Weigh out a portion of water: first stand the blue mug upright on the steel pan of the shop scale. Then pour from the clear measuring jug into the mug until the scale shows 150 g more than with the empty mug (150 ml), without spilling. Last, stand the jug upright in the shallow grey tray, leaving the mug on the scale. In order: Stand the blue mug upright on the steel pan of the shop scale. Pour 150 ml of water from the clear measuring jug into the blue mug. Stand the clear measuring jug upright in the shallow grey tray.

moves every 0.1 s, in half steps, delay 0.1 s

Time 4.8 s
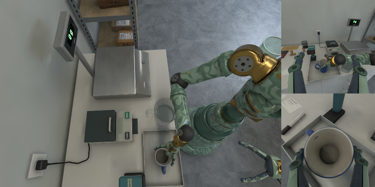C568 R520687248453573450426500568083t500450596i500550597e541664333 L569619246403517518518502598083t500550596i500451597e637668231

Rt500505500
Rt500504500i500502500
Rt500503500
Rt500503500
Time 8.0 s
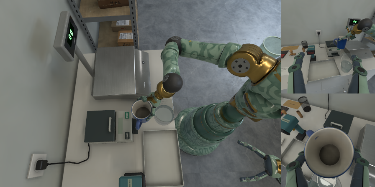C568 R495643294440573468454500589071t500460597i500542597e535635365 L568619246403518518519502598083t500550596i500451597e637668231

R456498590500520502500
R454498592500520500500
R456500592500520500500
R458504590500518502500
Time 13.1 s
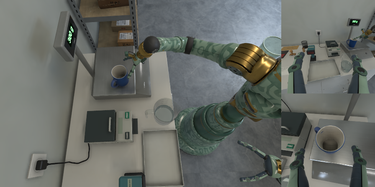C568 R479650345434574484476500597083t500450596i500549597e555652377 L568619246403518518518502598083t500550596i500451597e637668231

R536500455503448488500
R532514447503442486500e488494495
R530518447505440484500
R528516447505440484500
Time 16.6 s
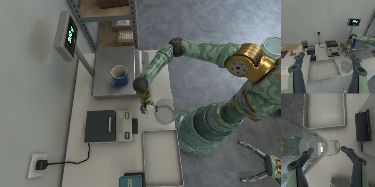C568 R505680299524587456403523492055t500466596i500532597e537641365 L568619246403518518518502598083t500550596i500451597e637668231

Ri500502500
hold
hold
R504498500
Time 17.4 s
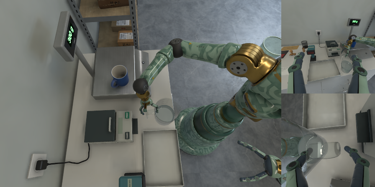C568 R505680299524587456403523492057t500467596i500534597e537642365 L568619246403518518518502598083t500550596i500451597e637668231

Ri500495500
Rt500496500i500495500
Ri500495500
Ri500495500
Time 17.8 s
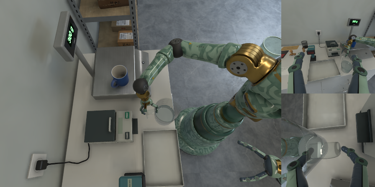C568 R505680299524587456403523492051t500467597i500529597e537642365 L568619246403518518518502598083t500550596i500451597e637668231

Ri500495500
Rt500511500i500488499
Rt500523497i500473492
Rt500532491i500461480
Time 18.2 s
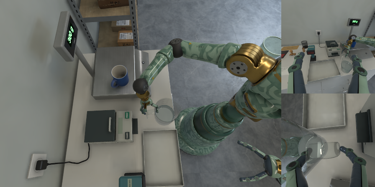C568 R505680299524587456403523492048t500467597i500526597e537642365 L568619246403518518519502598083t500550596i500451597e637668231

Rt500531489i500458474
R502498502t500532487i500456471
Rt500531488
Ri500457473
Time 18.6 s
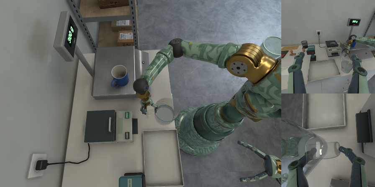C568 R505680299523587456403522492041t500473596i500525597e537642365 L568620246403518518518502598083t500550596i500451597e637668231

hold
hold
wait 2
R502496502
hold
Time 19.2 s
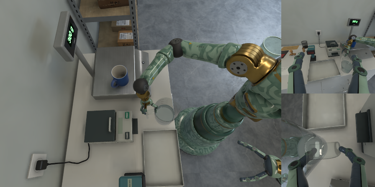C568 R505680299523587456403522492040t500473596i500525597e537642365 L568619246403518518518502598083t500550596i500451597e637668231

hold
hold
R502484502
R502468504
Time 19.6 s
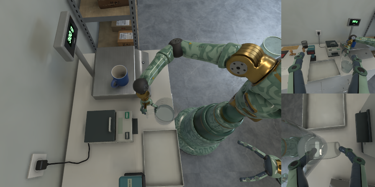C568 R505680299523587456403522492040t500473596i500525597e537642365 L568619246403518518519502598083t500550596i500451597e637668231

R505450512500504500500
R506436522502510498500e502464522
R507428538500518498500e513472531
R509424551500524498500e525496534
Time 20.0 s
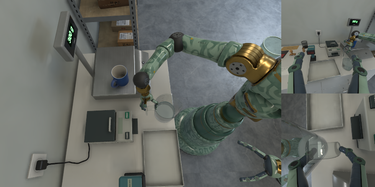C568 R505669302520587455402521498041t500474596i500525597e537636368 L568619246403518518519502598083t500550596i500451597e637668231

R509422559500526496500e531514529
R510420563500528498500e528516524
R510428565500532498500
R510440565500532498500
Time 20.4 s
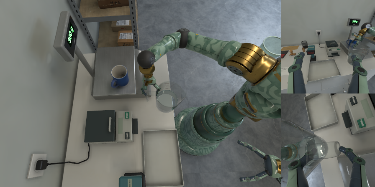C568 R506654315510587452404521518041t500474596i500525597e544638375 L568620246403518518519502598083t500550596i500451597e637668231

R510454567500532498500
R510466567500534498500e532510521
R512476567500534498500e539500531
R512484567500534498500e541496533
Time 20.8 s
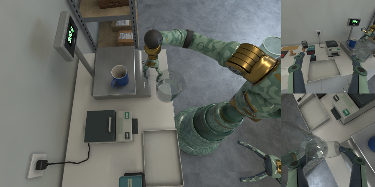C568 R507646330498587451412521542041t500474596i500525597e551643379 L568619246403518518519502598083t500550596i500451597e637668231

R512490565498534498500e543496530
R512492565498532498500e547492530
R510492565500532498500e545488528
R506492566500534498500
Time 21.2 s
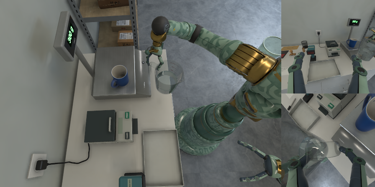C568 R509644344485587453425521563041t500474596i500525597e562643386 L568619246403518518519502598083t500550596i500451597e637668231

R500492566500534498500
R496492565500532498500
R487492563500532500500
R481492564502532500500
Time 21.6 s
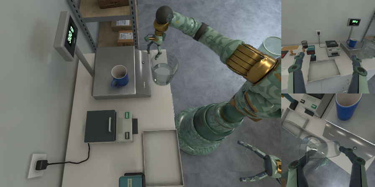C568 R508643359474587459443520580041t500474596i500525597e568643389 L568619246403518518519502598083t500550596i500451597e637668231

R473492563502532500500
R465492561502532500500
R457492560504532500500
R451492558504532502500
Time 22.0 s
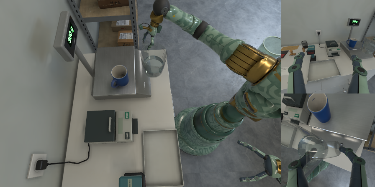C568 R500643373464588469465517592041t500474596i500525597e568641389 L568619246403518518519502598083t500550596i500451597e637668231

R445492557504530502500
R441492557506530501500
R441492555506530501500
R440490553506530501500
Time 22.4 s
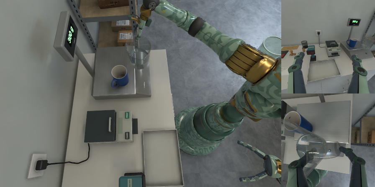C568 R487642386457589484487512598041t500474596i500525597e561635389 L568620246403518518518502598083t500550596i500451597e637668231

R444488545510526503500e452470478
R453484534516522503500e452476474
R469480515522516500500
R484476497524508500500
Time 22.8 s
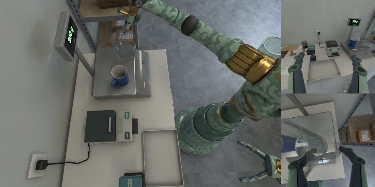C568 R475640396455589502506501600041t500474596i500525597e552629385 L568620246403518518518502598083t500550596i500451597e637668231

R495476488522504500500
R501480486518502498500
R501484488512500499500
R503488492508500499500t500530489i500456471
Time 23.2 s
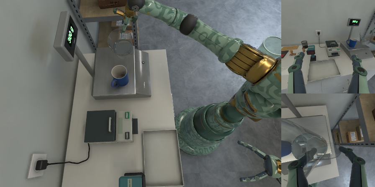C568 R473637394456588518508484598040t500474596i500525597e549626383 L568620246403518518518502598083t500550596i500451597e637668231

hold
hold
hold
hold
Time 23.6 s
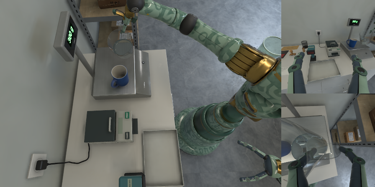C568 R473636393456588521508481598040t500473596i500525597e549626383 L568619246403518518518502598083t500550596i500451597e637668231

hold
R506494497
hold
hold
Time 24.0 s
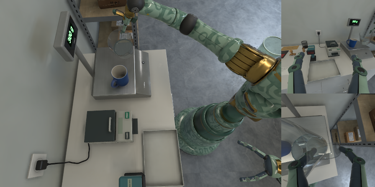C568 R473636393456588521508481598040t500473596i500525597e549626383 L568619246403518518518502598083t500550596i500451597e637668231

hold
R505490494506500501500
R503486486516502501500e493504493
R502482476522504500500
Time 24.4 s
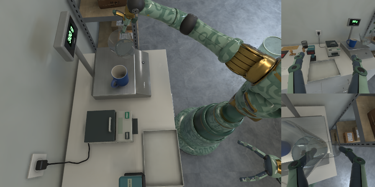C568 R473636392456586525509477597040t500473596i500525597e549626383 L568619246403518518518502598083t500550596i500451597e637668231

R501478468526502500500
R503478464530500497500
R503478462532500497500
R501476462532500497500
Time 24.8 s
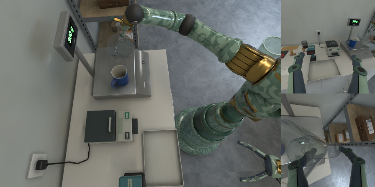C568 R472632385458580543509456589040t500473596i500525597e547625382 L568619246403518518518502598083t500550596i500451597e637668231

R501476464530500497500
R501476470526500498500
R502476478522500498500
R502476482518500500500
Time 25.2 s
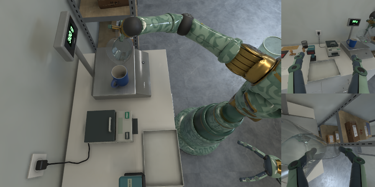C568 R471628379459569560508437578040t500473596i500524597e543621379 L568620246403518518518502598083t500550596i500451597e637668231

R505478484516500501500
R505482486514500499500
R503486490510500499500
R503490492508500499500
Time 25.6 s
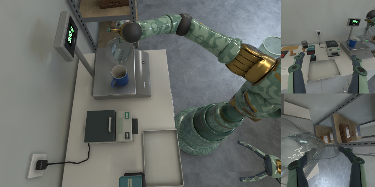C568 R471624375460562568508429570040t500473596i500524597e541619376 L568619246403518518518502598083t500550596i500451597e637668231

R503490492508500499500
R503488492508500499500
R503488494506500499500
R504492496504500500500
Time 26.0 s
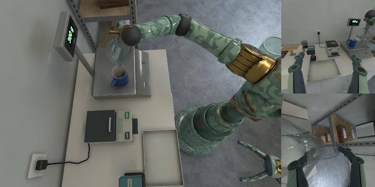C568 R471623374460558571507425565040t500472596i500523597e540618375 L568619246403518518518502598083t500550596i500451597e637668231

hold
hold
hold
hold
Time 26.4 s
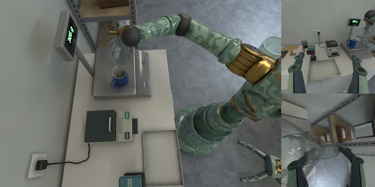C568 R471623374460557572507424564040t500472596i500522597e539618375 L568619246403518518518502598083t500550596i500451597e637668231

hold
R506492495504500502500t500533488i500459471
R505488490508500501500
R503488488510500499500
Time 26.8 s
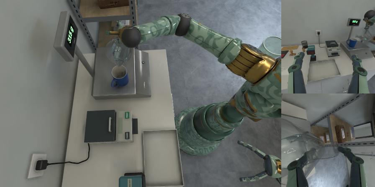C568 R471622373460555573507423563039t500472596i500522597e539618375 L568619246403518518518502598083t500550596i500451597e637668231

R503490490508500499500
R504492496504500500500
R504494498502500500500
hold
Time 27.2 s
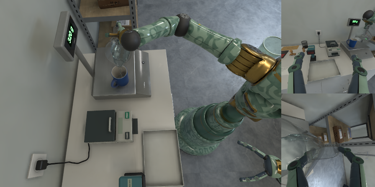C568 R471621371460552576507420559040t500472596i500522597e538617374 L568620246403518518518502598083t500550596i500451597e637668231

hold
hold
hold
hold
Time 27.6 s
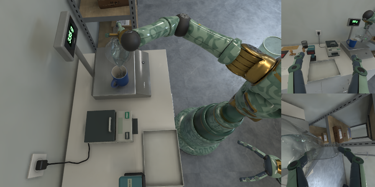C568 R471621371460552576507419559040t500472596i500522597e538617373 L568619246403518518518502598083t500550596i500451597e637668231

R504494498502500500500
R504492496504500500500
R506492495506500499500
R506492495
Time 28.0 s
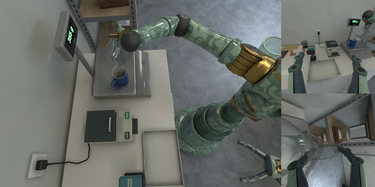C568 R471620371461551577506418557040t500472596i500522597e538616373 L568619246403518518518502598083t500550596i500451597e637668231

R504494498502500502500
hold
R504496500
hold
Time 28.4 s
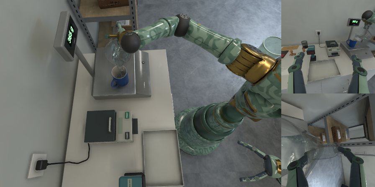C568 R471620370460549577507418556040t500472596i500522597e537616373 L568620246403518518518502598083t500550596i500451597e637668231

hold
hold
hold
hold
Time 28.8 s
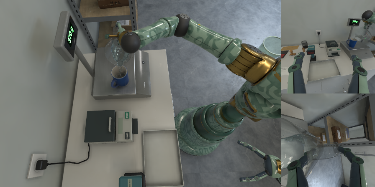C568 R471620370460549577507418556040t500472596i500522597e537616373 L568619246403518518518502598083t500550596i500451597e637668231

hold
hold
hold
hold
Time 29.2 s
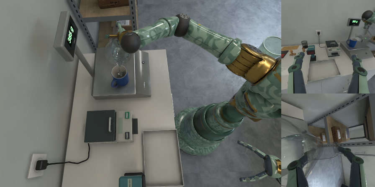C568 R471620370460549577507418556040t500472596i500522597e537616373 L568619246403518518518502598083t500550596i500451597e637668231

hold
hold
hold
hold
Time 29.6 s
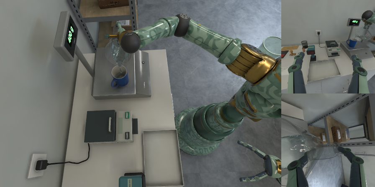C568 R471620370460550577507418556039t500472596i500522597e537616373 L568619246403518518518502598083t500550596i500451597e637668231

hold
hold
hold
hold
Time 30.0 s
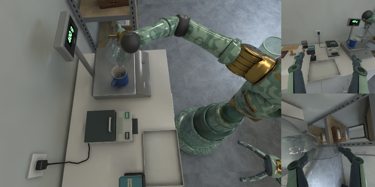C568 R471620370460550577507418556039t500472596i500522597e537616373 L568619246403518518518502598083t500550596i500451597e637668231

hold
hold
hold
hold
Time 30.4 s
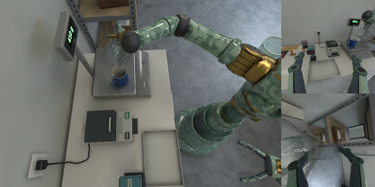C568 R471620370460550577507418556039t500472596i500522597e537616373 L568619246403518518518502598083t500550596i500451597e637668231

hold
hold
hold
hold
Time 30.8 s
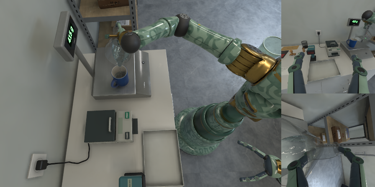C568 R471620370460550577507418556039t500472596i500522597e537616373 L568619246403518518518502598083t500550596i500451597e637668231

hold
hold
hold
R504494498502500500500
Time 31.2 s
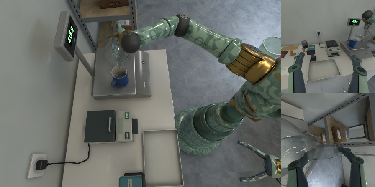C568 R471620370460550577507418556039t500472596i500522597e537616373 L568619246403518518518502598083t500550596i500451597e637668231

hold
hold
hold
hold
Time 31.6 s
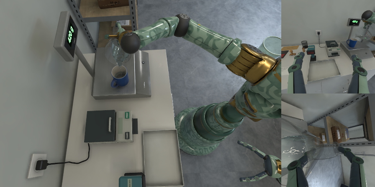C568 R471620370460549578506417556039t500472596i500522597e537616372 L568620246403518518518502598083t500550596i500451597e637668231

hold
hold
R504496498502500500500
R504494498
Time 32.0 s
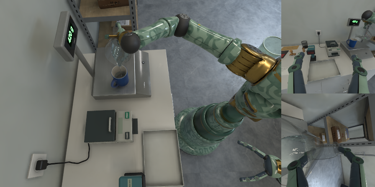C568 R471620370461549578506417555039t500472596i500522597e537616372 L568619246403518518518502598083t500550596i500451597e637668231

hold
hold
hold
hold
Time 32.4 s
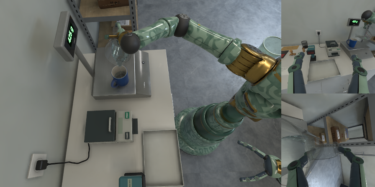C568 R471620370461549578506417555039t500472596i500522597e537616372 L568619246403518518518502598083t500550596i500451597e637668231

hold
hold
R506496497502500500500
hold
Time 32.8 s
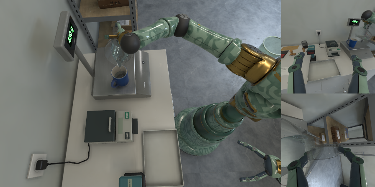C568 R471620370461548578506417555039t500472596i500522597e537616372 L568619246403518518518502598083t500550596i500451597e637668231

R504494498
hold
R504496500
hold
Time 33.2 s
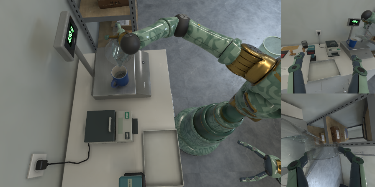C568 R471619369461548578506416554039t500472596i500522597e537616372 L568619246403518518518502598083t500550596i500451597e637668231

Ri500459470
hold
hold
hold
